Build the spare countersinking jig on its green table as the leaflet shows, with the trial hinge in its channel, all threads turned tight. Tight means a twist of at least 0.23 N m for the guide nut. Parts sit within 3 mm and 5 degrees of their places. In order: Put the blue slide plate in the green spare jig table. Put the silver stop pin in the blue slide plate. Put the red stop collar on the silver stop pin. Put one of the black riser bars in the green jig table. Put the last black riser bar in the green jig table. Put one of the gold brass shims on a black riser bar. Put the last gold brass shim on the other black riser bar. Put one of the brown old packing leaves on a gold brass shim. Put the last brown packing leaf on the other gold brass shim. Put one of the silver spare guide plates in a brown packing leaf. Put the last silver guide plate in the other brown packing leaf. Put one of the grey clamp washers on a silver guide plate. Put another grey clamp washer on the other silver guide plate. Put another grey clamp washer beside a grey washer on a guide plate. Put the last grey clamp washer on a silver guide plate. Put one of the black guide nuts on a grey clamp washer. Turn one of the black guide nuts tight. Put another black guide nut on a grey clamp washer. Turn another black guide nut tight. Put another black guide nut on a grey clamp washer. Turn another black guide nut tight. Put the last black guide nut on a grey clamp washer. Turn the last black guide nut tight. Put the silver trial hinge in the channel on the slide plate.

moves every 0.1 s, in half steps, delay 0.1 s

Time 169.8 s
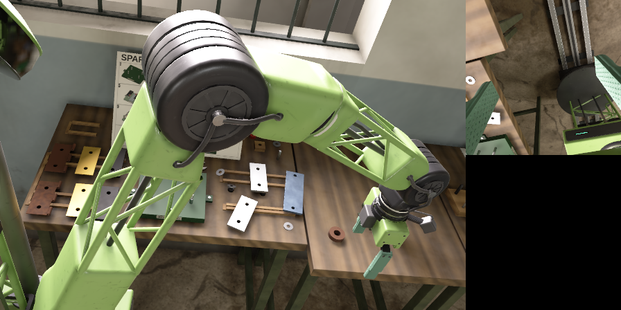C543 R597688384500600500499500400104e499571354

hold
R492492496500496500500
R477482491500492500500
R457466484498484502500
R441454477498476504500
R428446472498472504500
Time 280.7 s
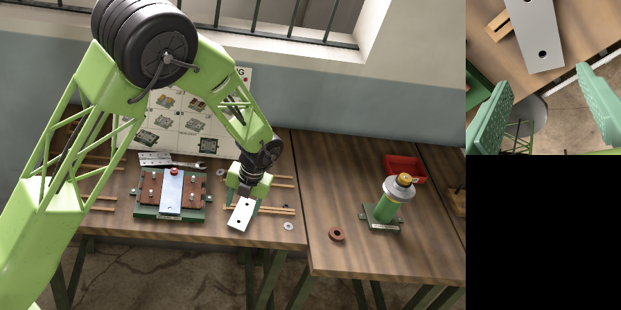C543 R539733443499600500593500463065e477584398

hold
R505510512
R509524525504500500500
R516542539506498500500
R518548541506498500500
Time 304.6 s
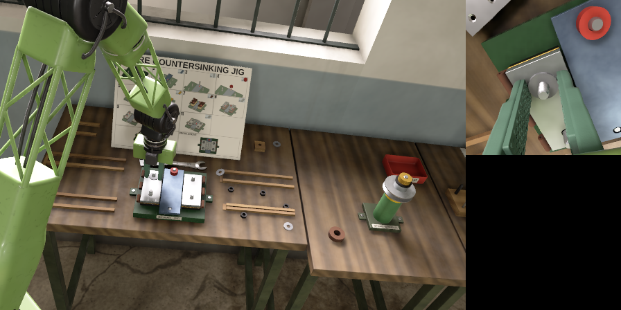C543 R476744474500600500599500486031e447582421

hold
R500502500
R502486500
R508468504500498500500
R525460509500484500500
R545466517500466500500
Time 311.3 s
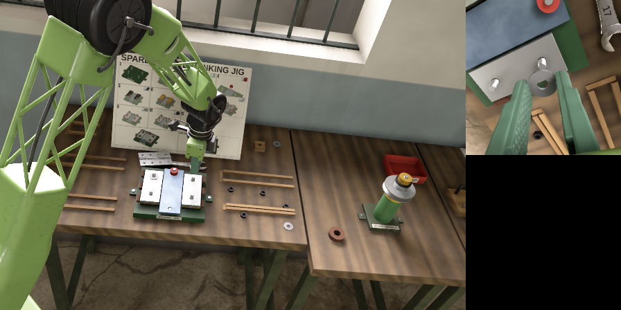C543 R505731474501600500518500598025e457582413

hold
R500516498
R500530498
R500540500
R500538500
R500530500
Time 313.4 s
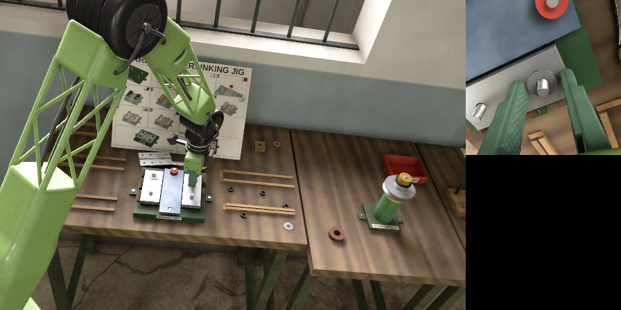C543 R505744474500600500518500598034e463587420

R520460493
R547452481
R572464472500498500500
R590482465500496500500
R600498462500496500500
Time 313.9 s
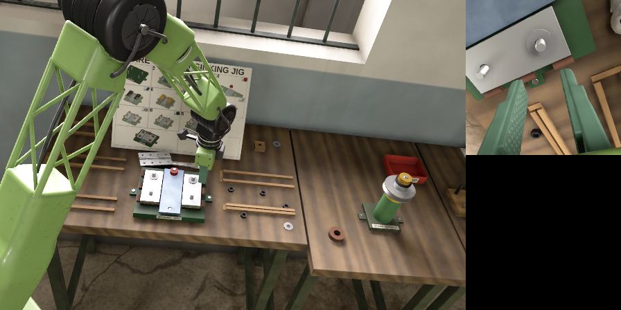C543 R514735470501600500517500598034e464584414

R602502462500496500500
R600500462
R600502462500496500500
R602500460
R602498460500496498500
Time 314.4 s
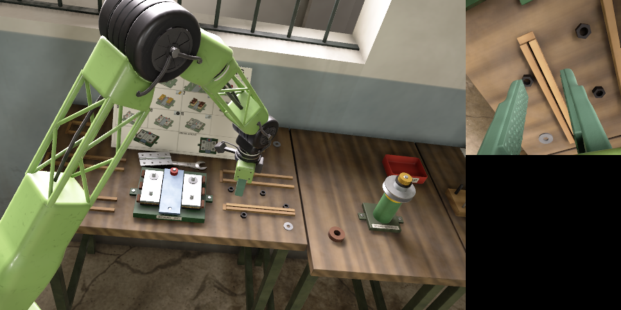C543 R541735461500600500514500599034e479589409

R600500460500496498500
R600502462500496498500
R596502462500496500500
R590502467500496500500
R572500472
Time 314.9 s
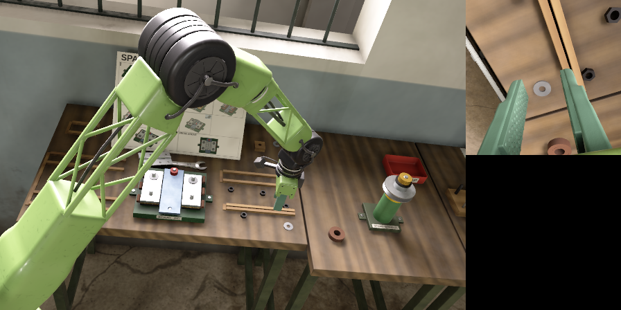C543 R568735451500600500510500599034e494595404

R551500481500498498500
R527498488
R512500495
hold
hold
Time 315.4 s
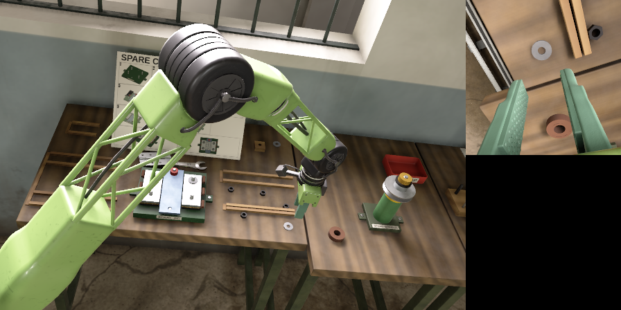C543 R580735446500600501509499600034e501599401

hold
R496516500
R492536502
R488560503
R488568503500498500500
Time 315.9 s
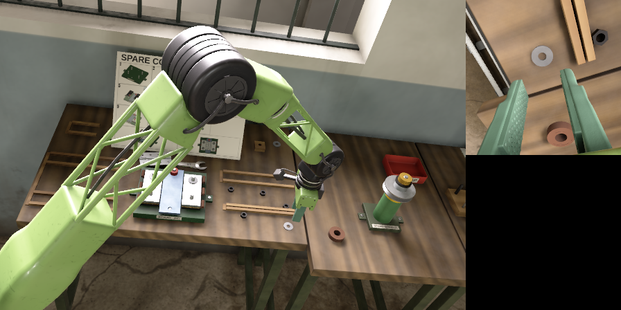C543 R579740446500600500509500600034e502600402

R492562500
R496546500
R498528500
R498516500
R500512500
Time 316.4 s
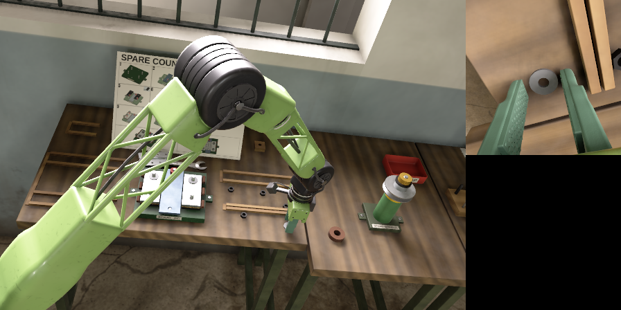C543 R577753447500600500508500600034e507606406

R500508500
R500504500
hold
hold
R500504500500500500480
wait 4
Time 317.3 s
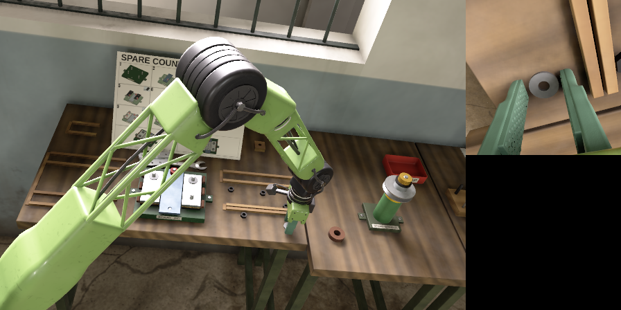C543 R577754446500600500508500600034e508606407

hold
hold
R500502502
hold
hold
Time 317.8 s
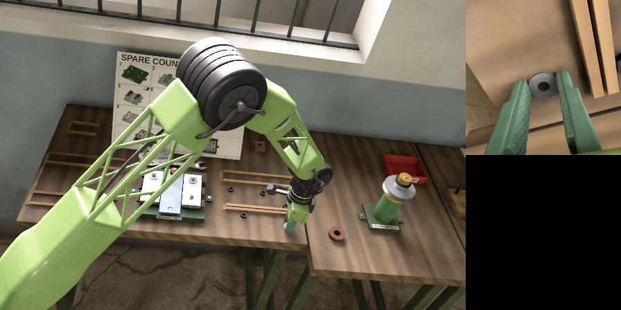C543 R577754446500600500508500600026e508607407

R500492500
R500472500
R500444500
R500420500
R484412501
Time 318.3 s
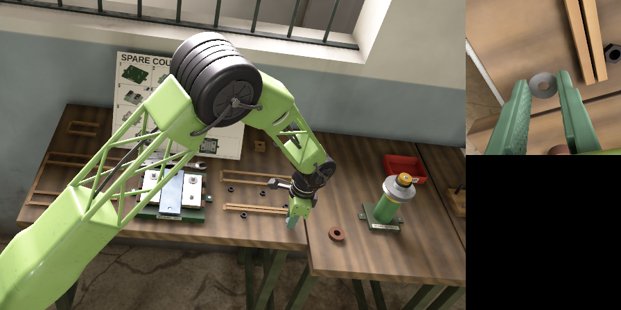C543 R577746447500600500508500600026e506604405

R458418504
R430442508
R407474511
R395496512
R391500512
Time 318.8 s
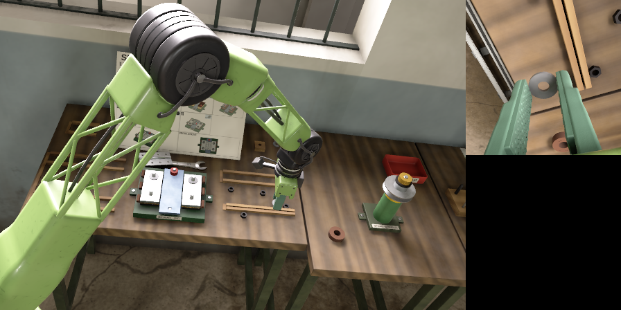C543 R561731448501600500508500600026e490591401

R392500510
R393500512
R393500512
R393498512
R392500510
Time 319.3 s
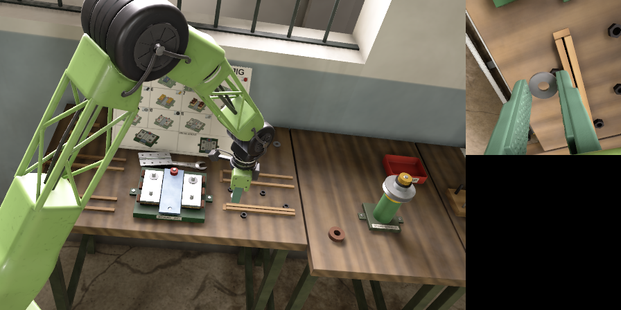C543 R532731451501600500508500600026e473583401

R391500512
R391500512
R393500512
R392500510
R393500512
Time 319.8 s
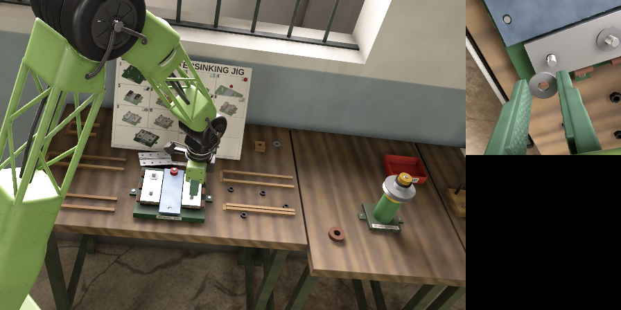C543 R503731454501600500508500600026e456577401

R397500512
R405500512
R422500508
R444500507
R468500504
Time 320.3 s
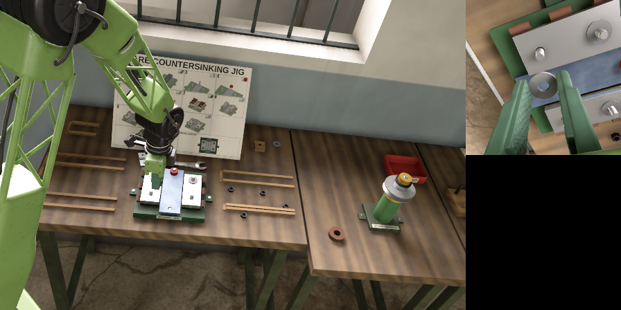C543 R478731456501600500508500600026e442573401

hold
R498500500
hold
hold
R500514500
R500530500
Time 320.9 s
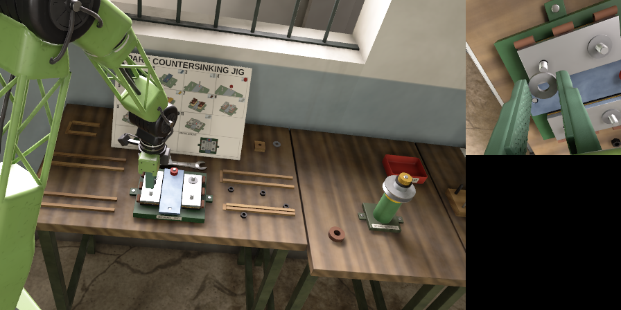C543 R475731456500600500508500600026e440572401

R500538502
R500534500
R500526500
R500518500
R500516500
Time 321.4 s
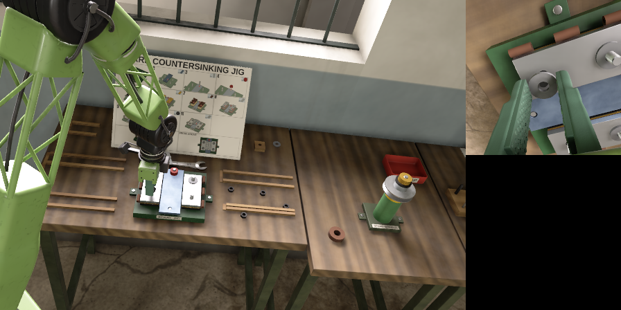C543 R475739456500600500508500600026e445576408

R500518500
R500516500
R500510500
R500508500
R500506500
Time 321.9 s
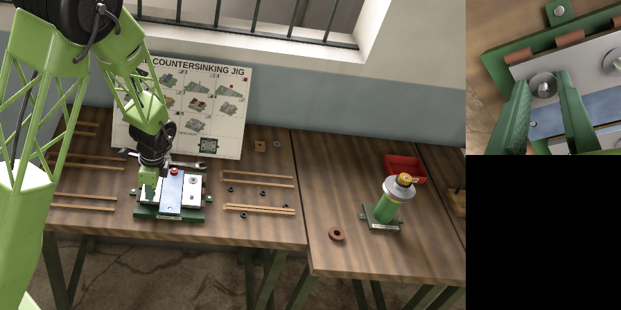C543 R475743456500600500508500600026e447578411

R500504500
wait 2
R502504500
R502504500500500498500
hold
R502502500
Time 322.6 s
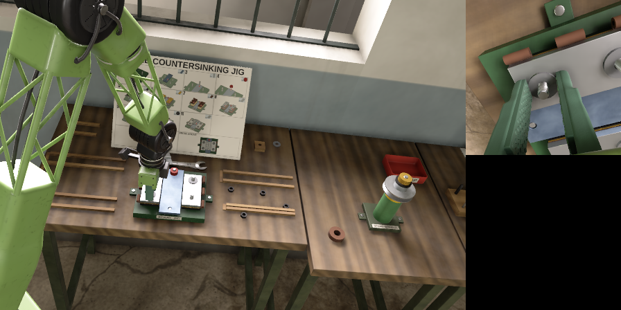C543 R476744456500600500508500600026e447578412

hold
hold
R500504500500500500510
R500504500500500500508
hold
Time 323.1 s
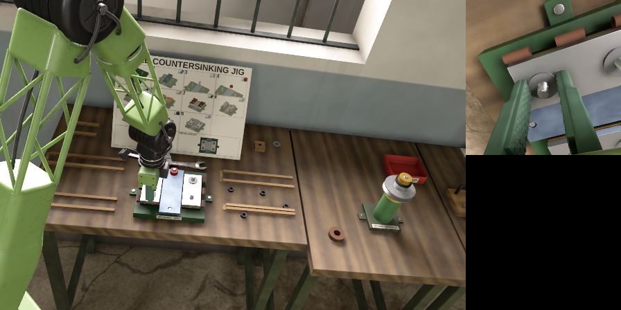C543 R476744456501600500508500600029e447578412

hold
R500502498
R502486498
R508466502
R531454516
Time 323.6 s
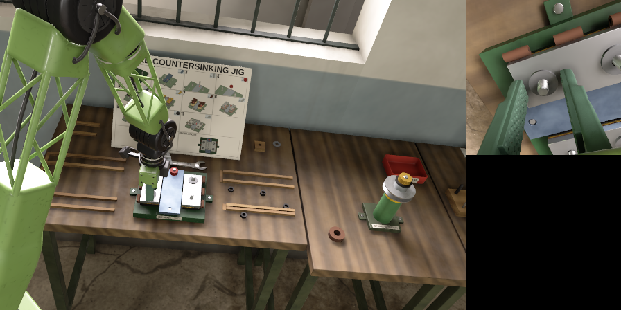C543 R476742456501600500508500600034e446577411

R558458531
R581476543
R593492547500498500500
R597502550
R597502550
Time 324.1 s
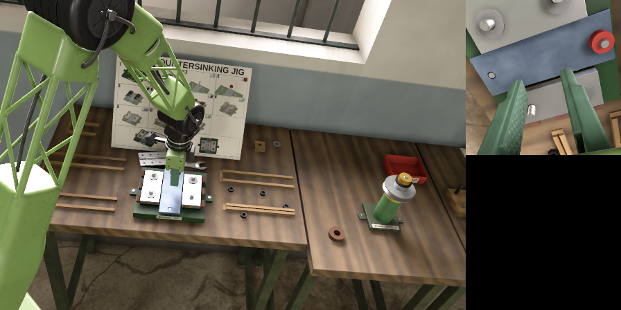C543 R494735466500600500507500600034e451578409

R595500551
R595502551500498500500
R595500551
R597500550
R597500550
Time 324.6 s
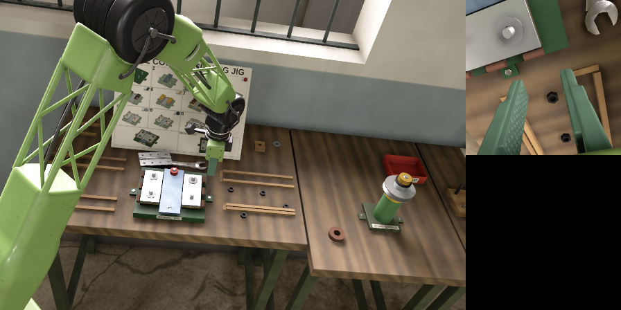C543 R520735480500600500506500600034e466587418

R597500550
R595502551
R595502551502498498500
R597502550
R595500551500498500500
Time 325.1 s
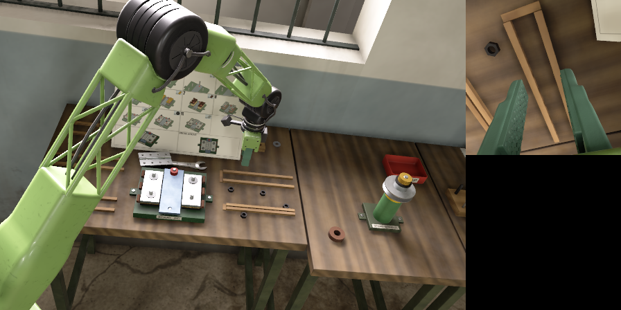C543 R546735494500600500505500600034e481599427

R595500551
R595502553
R590502559
R578502572502498498500
R563500585
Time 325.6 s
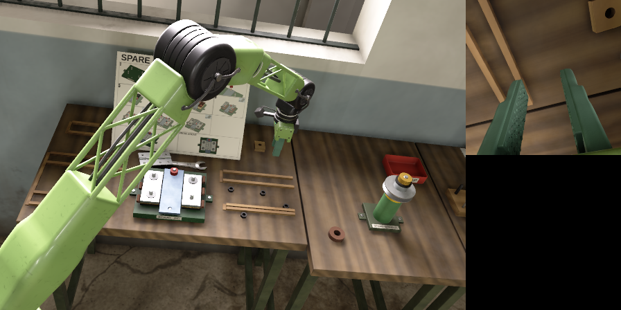C543 R570735509500600499504501600034e496615436

R545502594
R526502597
R511502590
R504500568500498500500
R501500544
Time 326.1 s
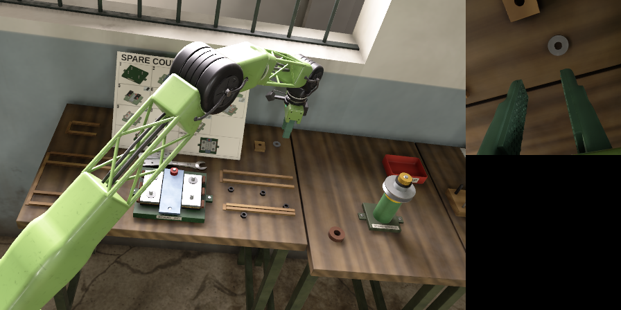C543 R579735534500600499503501600034e504637453

R499500520
hold
hold
hold
R496518500
R492538500
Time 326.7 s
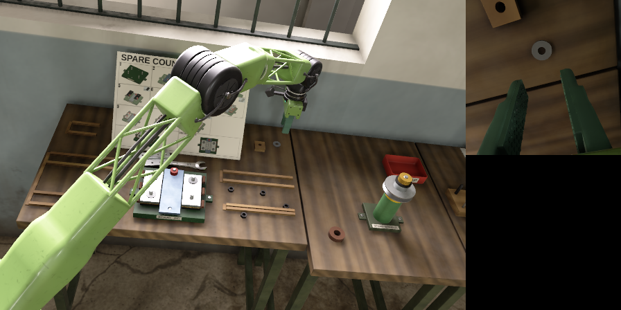C543 R578735536500600500503500600034e504638455

R490560501
R490568501
R492564500
R496548500
R498526500
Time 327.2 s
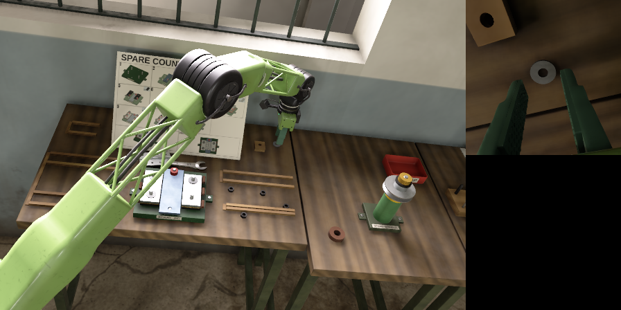C543 R576749537500600500503500600034e505642457

R500516502
R498510500
R500510500
R500506500
R500504500500500500503
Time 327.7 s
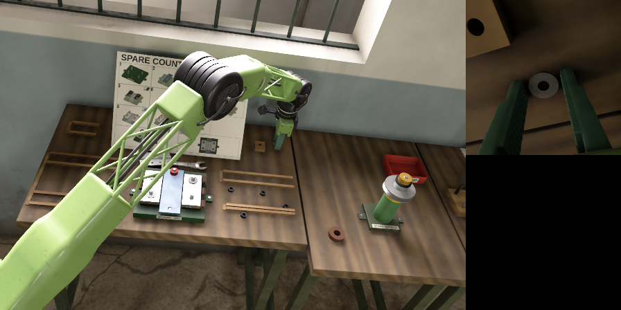C543 R576754537500600500503500600034e505644458

hold
hold
hold
hold
R500504500500500500490
R500504500500500500490
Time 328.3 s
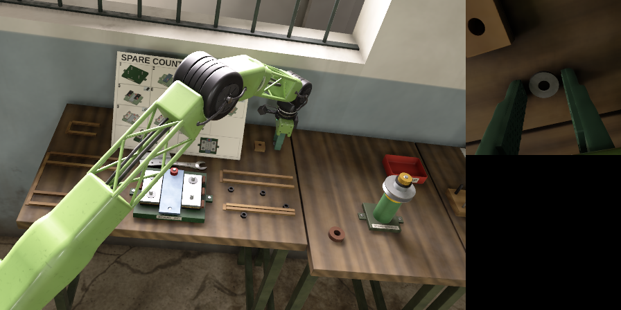C543 R576754536500600500503500600037e505644458

R500504502500500500479
hold
R500502500
hold
hold
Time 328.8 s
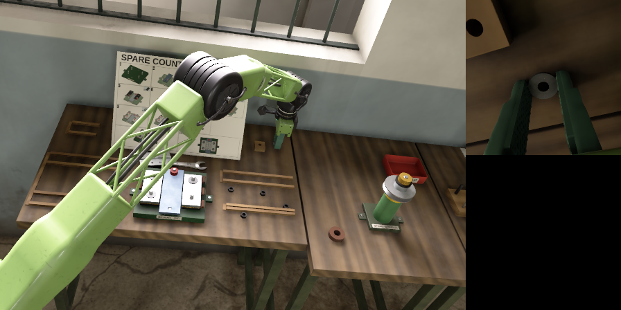C543 R576754537500600500503500600026e505644458

hold
R500492500
R500472500
R500444500
R500418500
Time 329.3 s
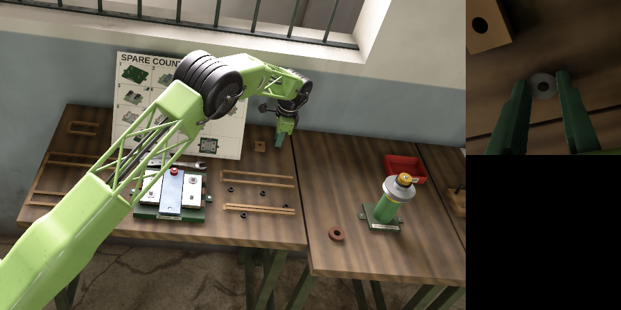C543 R576750536500600500503500600026e505643457

R501410486
R500418460
R498444430
R495472408
R482494399
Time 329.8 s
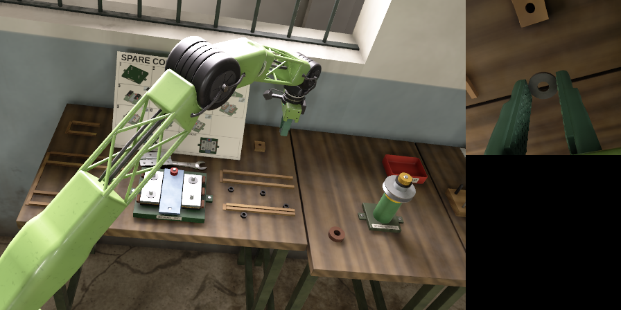C543 R576731526500600500503500600026e501630449

R462500402
R443498409
R429498420
R420498429
R414498433
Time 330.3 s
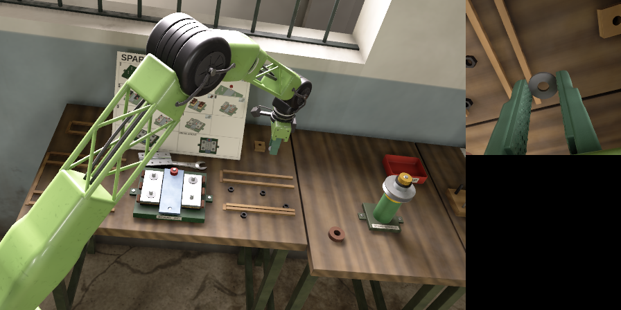C543 R563731502500600501503499600026e493610433

R412498435
R414500435
R414500435
R414498435
R412498435
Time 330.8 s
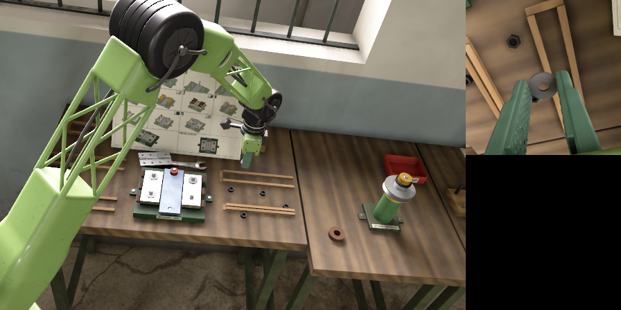C543 R540731484500600500503500600026e479595422

R414500433
R414500435
R414500435
R416498439
R423498442
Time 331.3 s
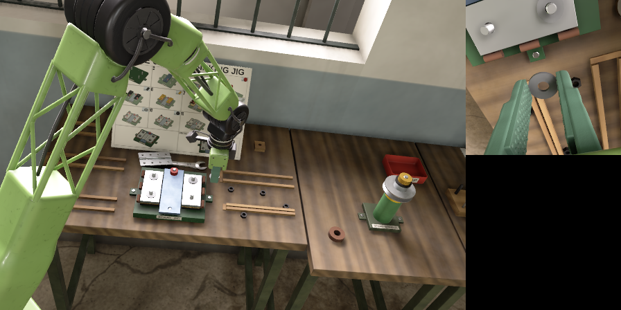C543 R517731466500600500503500600026e465583410

R437500454
R458500466
R477500481
R490500493
hold
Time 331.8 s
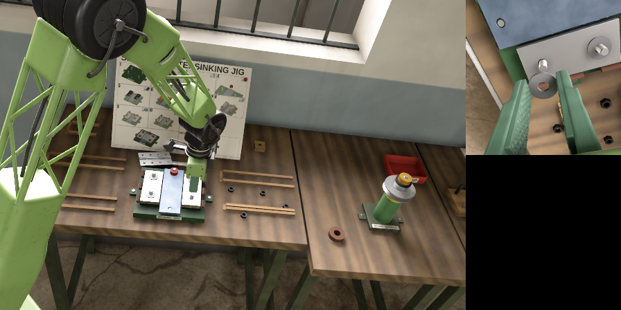C543 R505731456500600500503500600026e456577403

hold
R500514502
R500530502
R500538500
R500536498
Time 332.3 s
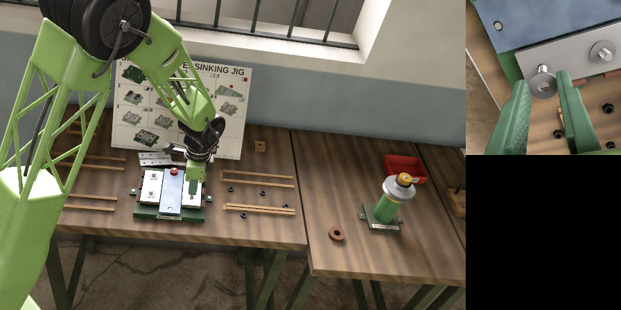C543 R505735457500600500503500600026e458579405

R500528500
R500518502
R500514500
R500516500
R500516500
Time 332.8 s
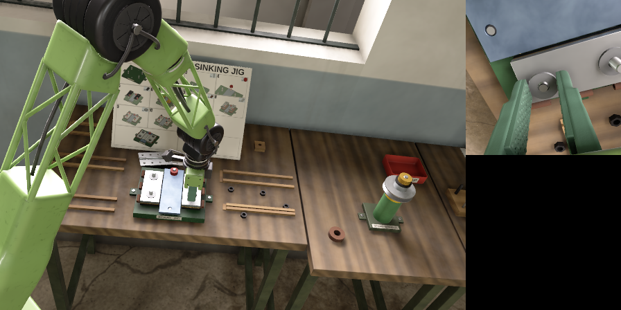C543 R505741457500600500503500600026e462581409

R500512500
R500510500
R500508500
hold
hold
R500502498
